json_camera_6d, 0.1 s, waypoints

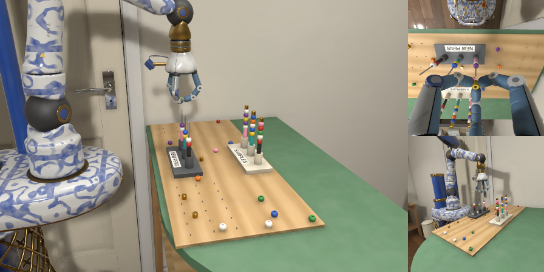R -67 -102 967, 0 93 37, 29 -35 89, 10, tips 0 -13 132, 11 7 132, -11 7 132. Base. Camera 446, 1 -93 -37
{"arm": {"position": [-0.067, -0.102, 0.967], "rotation": [-0.958, -0.110, 0.266, 0.288, -0.354, 0.890], "gripper": 0.010, "thumb": [0.000, -0.013, 0.132], "index": [0.011, 0.007, 0.132], "middle": [-0.011, 0.007, 0.132]}, "base": [0.000, 0.000, 0.000]}

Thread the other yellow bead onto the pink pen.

{"arm": {"position": [-0.067, -0.102, 0.966], "rotation": [-0.958, -0.115, 0.263, 0.287, -0.349, 0.892], "gripper": 0.000, "thumb": [0.000, -0.011, 0.130], "index": [0.007, 0.004, 0.129], "middle": [-0.008, 0.004, 0.130]}, "base": [0.000, 0.001, 0.000]}
